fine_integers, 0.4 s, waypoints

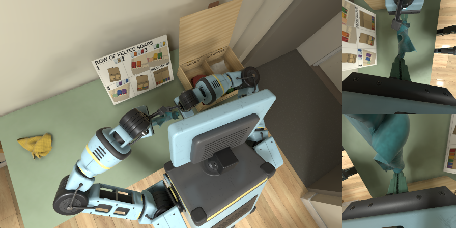R 414 -47 985, 8 0 -100, 100 2 8, 2. L 405 138 1150, 18 -30 -94, -95 19 -25, 2. Base. Camera 225 214 1868, 22 -23 -95, -48 -87 10
41378,-4669,98463,21647,21973,807,236,40526,13834,115000,18948,-23905,5472,227,0,0,0

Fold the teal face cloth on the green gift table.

41378,-4669,99063,21637,21961,790,367,40860,13195,116400,18833,-23897,5840,350,-5,-28,0
